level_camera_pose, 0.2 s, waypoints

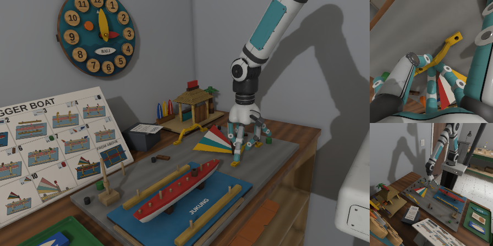R 175 367 747, 0 100 0, -75 0 66, 8, tips 0 -10 147, 109 -35 132, 7 10 146, -7 11 146, -110 -36 132. Base. Camera 432, -2 35 94, 100 6 0
R544592437500600500425500566008t500500500i500500500m500500500r500500500l500500500 B500500500

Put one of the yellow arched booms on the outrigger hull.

R544590437500600500425500566000t500515491i494502505m493489493r506490493l507503506 B500501500
